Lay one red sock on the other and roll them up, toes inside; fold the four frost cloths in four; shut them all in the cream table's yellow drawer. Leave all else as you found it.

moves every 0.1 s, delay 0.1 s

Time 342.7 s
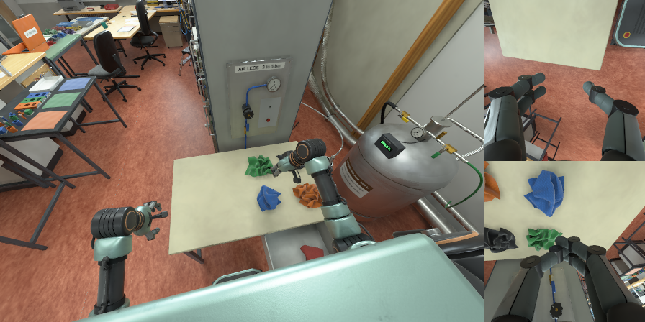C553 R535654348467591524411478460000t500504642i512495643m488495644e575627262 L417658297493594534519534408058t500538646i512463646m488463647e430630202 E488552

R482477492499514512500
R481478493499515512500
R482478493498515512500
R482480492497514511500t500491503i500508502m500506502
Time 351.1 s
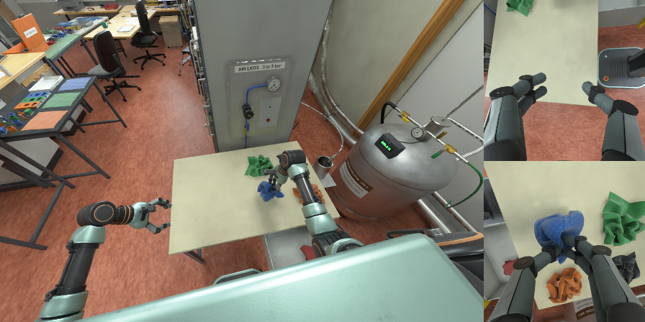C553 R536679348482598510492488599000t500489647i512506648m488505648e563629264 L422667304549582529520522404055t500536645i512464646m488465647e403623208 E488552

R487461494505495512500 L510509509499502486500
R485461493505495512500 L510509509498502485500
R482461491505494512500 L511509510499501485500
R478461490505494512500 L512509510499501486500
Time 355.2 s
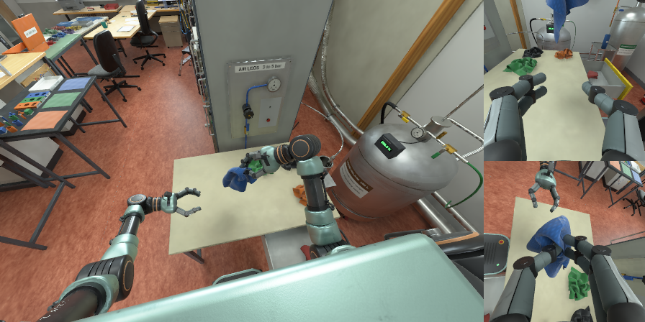C553 R502627334431569519482458589000t500490647i512506648m488506648e560630259 L449676325596522520520500402055t500536645i512464646m488465647e418623249 E488552

L532487517502500491500
L531487516502500491500
L525489513502500492500
L517492509501500495500
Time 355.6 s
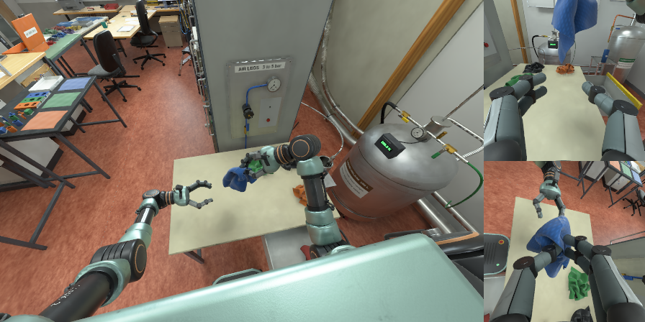C553 R502627334430569519482458589000t500490647i512506648m488506648e560630259 L462671332598509520520500402055t500536645i512464646m488465647e424620258 E488552

L509495504501500497500
hold
hold
hold
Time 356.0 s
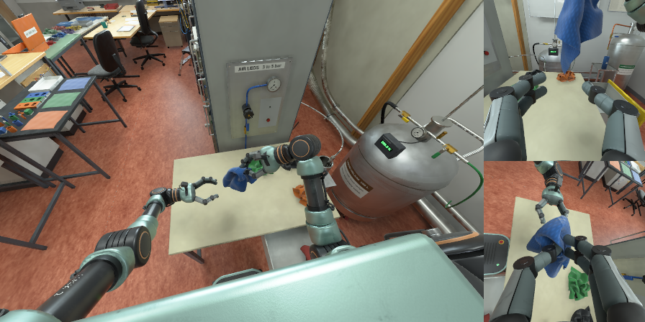C553 R502627334430569519482458589000t500490647i512506648m488506648e560630259 L466669335598503520520500402055t500536645i512464646m488465647e426616263 E488552

hold
hold
hold
R499497496 L501498495500498498500
R499496493 L503498492501497496500
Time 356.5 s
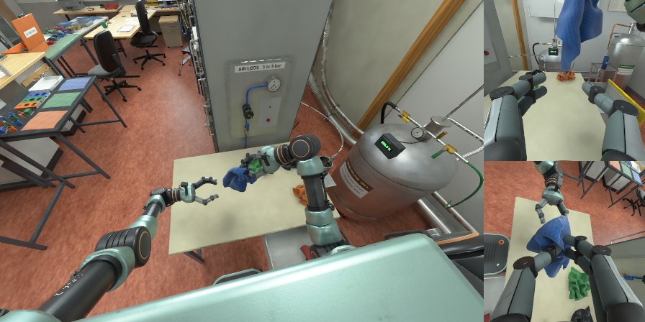C553 R502627334430569519482458589000t500490647i512506648m488506648e560630259 L466669335598503520520500402055t500536645i512464646m488465647e426616263 E488552

R498494490 L504497487502496494500
R498493488 L505495486503495492500
R497493488 L506497484503494491500
R497493488 L506497485503493491500
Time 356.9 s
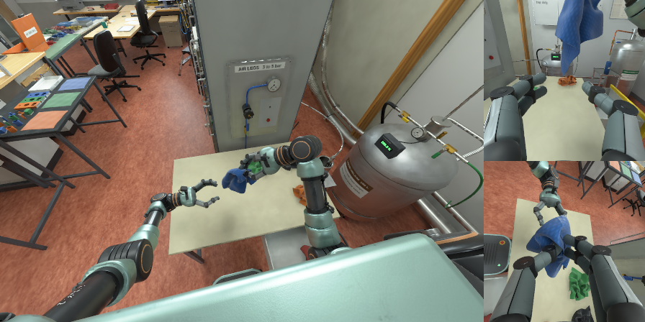C553 R501625331430569519482458589000t500490647i512506648m488506648e558631257 L468668331597495525525501403055t500536645i512464646m488465647e427621255 E488552

R497493489 L506497486503494492500
R498493488 L506497486503494492500
R498494488 L506496486504494491500
R498493488 L506496485504494491500
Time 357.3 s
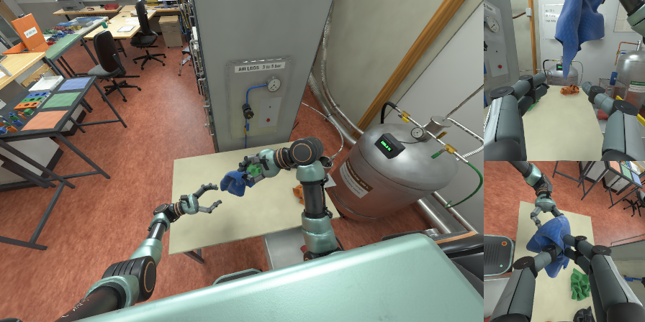C553 R500622327430569519482457589000t500490647i512506648m488506648e555631255 L470667326593483533534501406055t500536645i512464646m488465647e431626247 E488552

R498493488 L506497486503494491500
R497493488 L505498486502494492500
R498495491 L504497489502495493500
R498496493 L503497492502497495500
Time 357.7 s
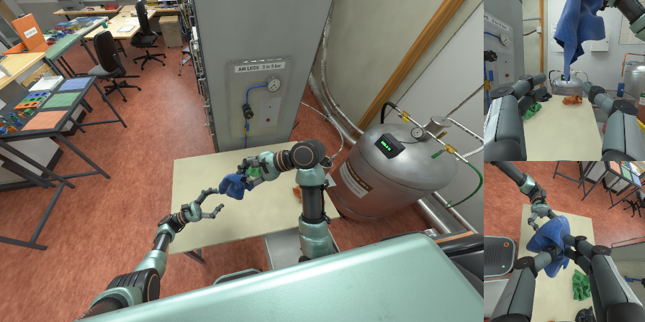C553 R499620323430569519482457589000t500490647i512506648m488506648e550631252 L472666321587470540542500409055t500536645i512464646m488465647e434629240 E488552

L503498495
L501499498
hold
hold
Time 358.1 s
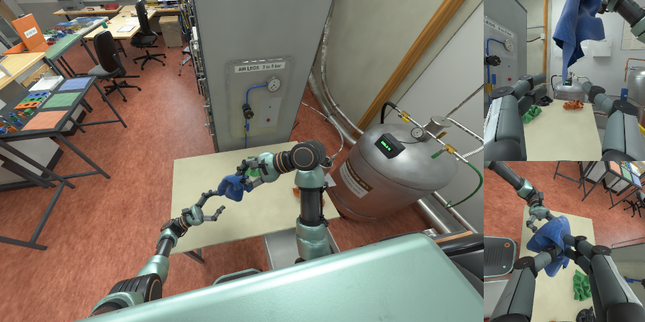C552 R498619321430569519482458589000t500490647i512506648m488506648e548631251 L473665319584466542545500411055t500536645i512464646m488465647e435629239 E488552

hold
hold
hold
hold
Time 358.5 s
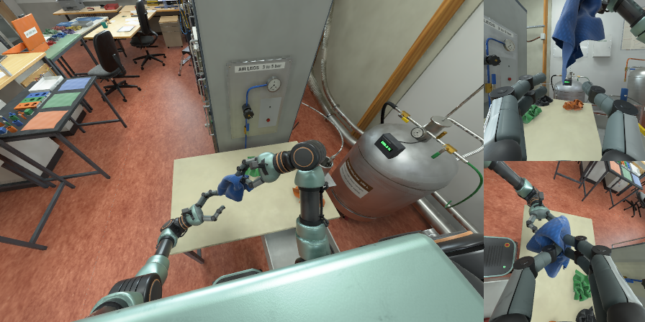C553 R498619321430569519482458589000t500490647i512506648m488506648e548631251 L473665319584466542545500411055t500536645i512464646m488465647e435629239 E488552

hold
L501499499
L505497501
L510495504
L516493507
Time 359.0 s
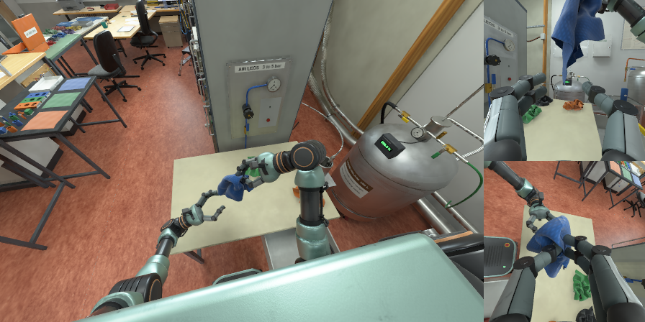C553 R498619321430569519482458589000t500490647i512506648m488506648e548631251 L473665319584466542545500411055t500536645i512464646m488465647e436629239 E488552

L519491508
L521490509
L520491508
L516493507
